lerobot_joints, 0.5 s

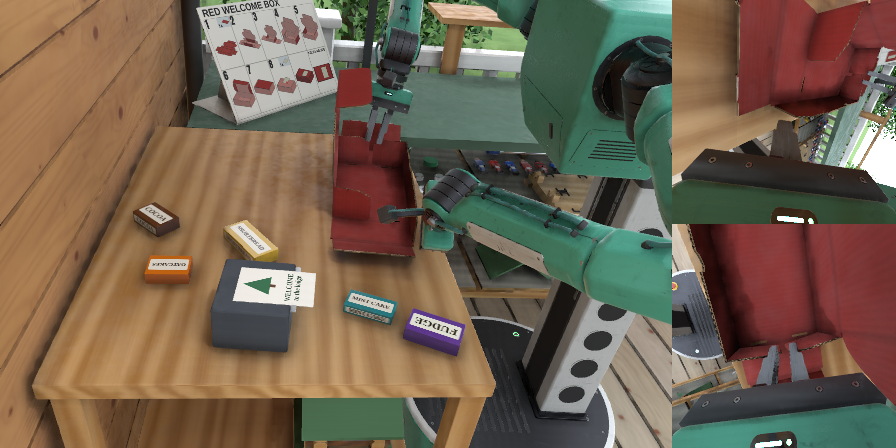R joints 107 49 -126 134 73 -53 -1, 435 -166 74, 17 21 -96, 99 -5 17, 16. L joints 64 76 -91 134 100 -41 40, 359 182 60, -3 -70 -71, -4 -71 70, 0. Torso joints 633. Base. Camera 571 1011 605, -5 -83 -55, -100 0 8
{"right_j1.pos": 107.4, "right_j2.pos": 49.4, "right_j3.pos": -125.5, "right_j4.pos": 133.6, "right_j5.pos": 72.7, "right_j6.pos": -53.0, "right_j7.pos": -1.1, "right_grip.pos": 15, "left_j1.pos": 64.3, "left_j2.pos": 75.6, "left_j3.pos": -90.9, "left_j4.pos": 134.1, "left_j5.pos": 100.4, "left_j6.pos": -41.0, "left_j7.pos": 39.8, "left_grip.pos": 0, "t1.pos": 633.3, "forward.pos": 0.0, "left.pos": 0.0, "turn_left.pos": 0.0}

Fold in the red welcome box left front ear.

{"right_j1.pos": 106.4, "right_j2.pos": 49.0, "right_j3.pos": -125.9, "right_j4.pos": 133.1, "right_j5.pos": 71.3, "right_j6.pos": -52.6, "right_j7.pos": -0.5, "right_grip.pos": 16, "left_j1.pos": 62.7, "left_j2.pos": 70.5, "left_j3.pos": -92.5, "left_j4.pos": 136.9, "left_j5.pos": 89.0, "left_j6.pos": -38.6, "left_j7.pos": 51.6, "left_grip.pos": 0, "t1.pos": 632.6, "forward.pos": -0.1, "left.pos": 0.0, "turn_left.pos": 0.0}
